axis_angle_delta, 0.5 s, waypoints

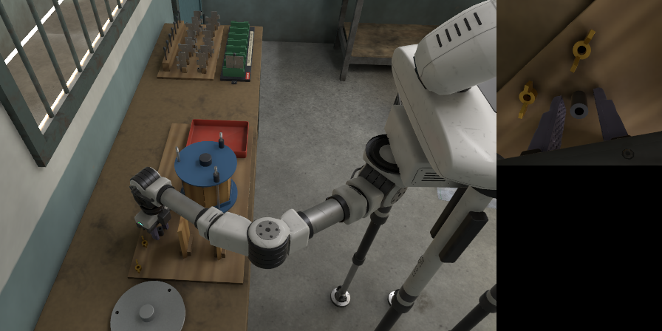R 851 11 849, 0 0 -100, -49 -87 0, 34. Camera 585 653 1829, 0 -68 -73, -100 -2 1

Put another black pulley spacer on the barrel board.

position: -2.9 0.6 13.7; rotation: 0.02 0.00 1.00 2.0
